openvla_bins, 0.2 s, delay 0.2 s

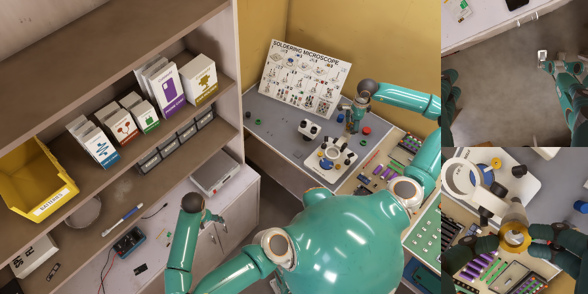R 565 -91 1361, 8 55 83, 10 -83 54, 30, tips 0 -25 130, 12 22 130, -12 22 130. L -65 304 1181, 9 54 83, 94 -33 11, 126, tips 0 75 145, 12 -74 147, -12 -74 147. Base. Camera 1350, -9 -54 -84

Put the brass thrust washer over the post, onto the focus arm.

129 130 130 128 128 128 30 128 128 128 128 128 128 128 128 128 128 128 128 128 128 128 255 128 128 128 128 128 128 128 128 128 128 128 128
